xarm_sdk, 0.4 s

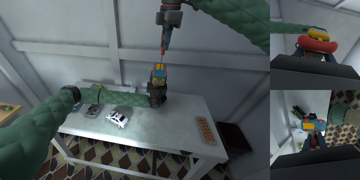R 630 -31 542, 1 1 -100, -97 -25 -1, 22. L 651 -28 394, -1 0 100, 0 100 0, 57. Base. Head 9 39. Camera 149 13 690, 76 13 -64, 16 -99 0
right.set_servo_cartesian([630.0, -30.8, 542.2, -179.2, 0.2, -75.2])
right.set_gripper_position(167)
left.set_servo_cartesian([650.8, -27.9, 394.1, 0.0, -0.5, 0.3])
left.set_gripper_position(443)
base.move(0.0, 0.0, 0.0)
head.move(9.4, 39.0)

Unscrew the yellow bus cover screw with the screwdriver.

right.set_servo_cartesian([631.4, -29.2, 538.6, -179.6, -0.2, -22.9])
right.set_gripper_position(0)
left.set_servo_cartesian([650.9, -27.2, 397.7, 0.0, -0.2, 0.3])
left.set_gripper_position(366)
